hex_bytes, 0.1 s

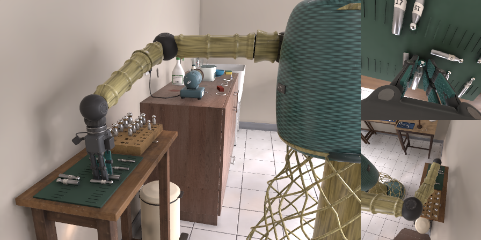R -264 483 901, 5 100 -1, 24 0 97, 23. Camera 510, 0 31 95, 100 0 0

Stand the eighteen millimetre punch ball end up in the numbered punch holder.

8017FB805800800800FFF
